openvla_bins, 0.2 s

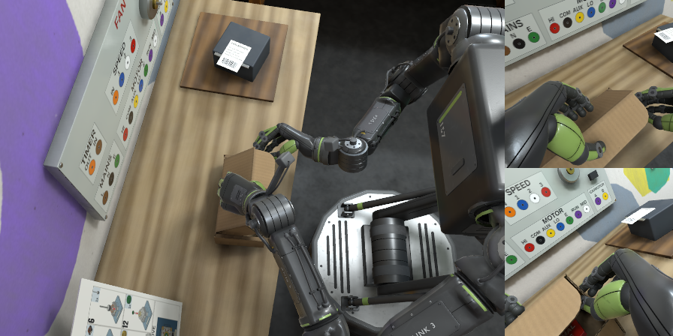R 13 -35 1187, -86 46 21, -40 -88 27, 4, tips 16 35 125, 21 54 126, 4 55 124, -13 52 121, -28 51 110. L -5 40 1105, 24 3 97, 91 34 -24, 48, tips 15 -15 124, 21 -78 126, 3 -78 126, -13 -78 122, -28 -80 110. Base. Camera 1973, 1 -39 -92

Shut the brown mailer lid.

129 127 125 128 128 128 17 128 123 129 128 134 130 128 129 128 128 130 128 128 130 128 128 128 128 128 128 128 128 128 128 128 128 128 128 128 128 128 128 128 128 128 128 128 128 128 128
